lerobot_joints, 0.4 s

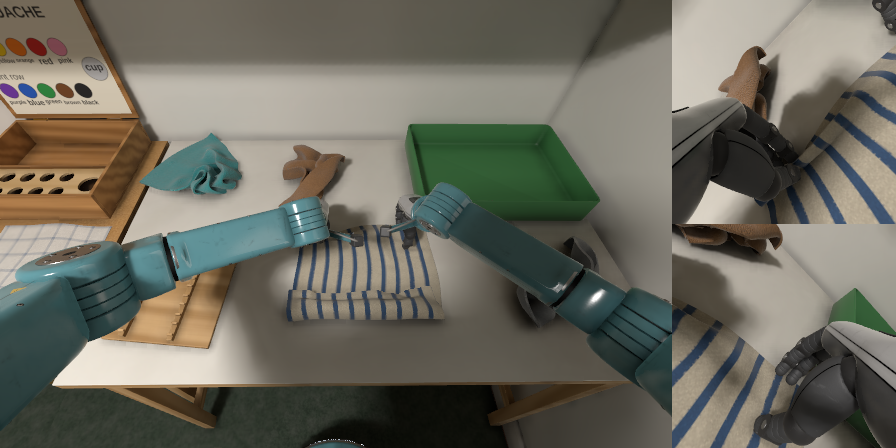R joints 47 25 -58 82 18 -63 51, 571 -152 16, 0 0 -100, 100 1 0, 47, tips 15 16 124, 21 78 125, 4 78 125. L joints 59 13 -82 75 18 -66 74, 559 35 15, 3 0 -100, -100 -1 -3, 0, tips 15 -43 122, 22 -55 125, 4 -53 124. Torso joints 326. Base. Head 0 52. Camera 136 0 596, 62 0 -78, 0 -100 0
{"right_j1.pos": 46.6, "right_j2.pos": 25.2, "right_j3.pos": -57.8, "right_j4.pos": 81.9, "right_j5.pos": 18.3, "right_j6.pos": -63.0, "right_j7.pos": 51.1, "right_grip.pos": 49, "right_thumb_x.pos": 14.7, "right_thumb_y.pos": 15.7, "right_thumb_z.pos": 124.4, "right_index_x.pos": 21.5, "right_index_y.pos": 78.1, "right_index_z.pos": 125.4, "right_middle_x.pos": 3.9, "right_middle_y.pos": 78.1, "right_middle_z.pos": 125.3, "left_j1.pos": 59.5, "left_j2.pos": 12.8, "left_j3.pos": -81.6, "left_j4.pos": 74.9, "left_j5.pos": 17.6, "left_j6.pos": -65.7, "left_j7.pos": 74.4, "left_grip.pos": 0, "left_thumb_x.pos": 15.4, "left_thumb_y.pos": -43.1, "left_thumb_z.pos": 122.3, "left_index_x.pos": 22.2, "left_index_y.pos": -55.4, "left_index_z.pos": 125.2, "left_middle_x.pos": 4.0, "left_middle_y.pos": -52.6, "left_middle_z.pos": 123.5, "t1.pos": 326.4, "forward.pos": 0.0, "left.pos": 0.0, "turn_left.pos": 0.0, "pan.pos": 0.0, "tilt.pos": 51.6}

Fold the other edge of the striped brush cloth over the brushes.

{"right_j1.pos": 46.3, "right_j2.pos": 24.9, "right_j3.pos": -57.9, "right_j4.pos": 81.0, "right_j5.pos": 18.0, "right_j6.pos": -62.2, "right_j7.pos": 51.1, "right_grip.pos": 41, "right_thumb_x.pos": 15.6, "right_thumb_y.pos": 23.2, "right_thumb_z.pos": 123.3, "right_index_x.pos": 21.4, "right_index_y.pos": 73.6, "right_index_z.pos": 125.2, "right_middle_x.pos": 3.9, "right_middle_y.pos": 76.6, "right_middle_z.pos": 124.9, "left_j1.pos": 59.4, "left_j2.pos": 12.5, "left_j3.pos": -81.7, "left_j4.pos": 74.3, "left_j5.pos": 17.8, "left_j6.pos": -65.5, "left_j7.pos": 74.2, "left_grip.pos": 0, "left_thumb_x.pos": 17.6, "left_thumb_y.pos": -62.1, "left_thumb_z.pos": 113.1, "left_index_x.pos": 19.4, "left_index_y.pos": -39.0, "left_index_z.pos": 118.0, "left_middle_x.pos": 5.0, "left_middle_y.pos": -48.6, "left_middle_z.pos": 121.0, "t1.pos": 326.0, "forward.pos": 0.0, "left.pos": -0.1, "turn_left.pos": 0.0, "pan.pos": 0.0, "tilt.pos": 51.6}
